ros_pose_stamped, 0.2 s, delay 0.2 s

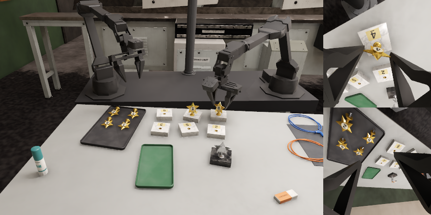R 304 -293 164, 30 22 -93, -60 80 -1, 64. L 366 59 66, 0 1 -100, 69 72 0, 50. Camera 1206 -180 526, -87 0 -49, 1 100 0
right_pose: {position: {x: 0.3044, y: -0.2927, z: 0.1640}, orientation: {x: -0.311, y: 0.931, z: 0.056, w: 0.180}}
right_gripper: {position: 0.0644}
left_pose: {position: {x: 0.3664, y: 0.0595, z: 0.0657}, orientation: {x: -0.374, y: -0.927, z: -0.003, w: 0.001}}
left_gripper: {position: 0.0499}

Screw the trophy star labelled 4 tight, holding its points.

right_pose: {position: {x: 0.3043, y: -0.2928, z: 0.1638}, orientation: {x: -0.311, y: 0.931, z: 0.056, w: 0.180}}
left_pose: {position: {x: 0.3661, y: 0.0594, z: 0.0657}, orientation: {x: -0.533, y: -0.846, z: -0.003, w: 0.002}}
left_gripper: {position: 0.0399}
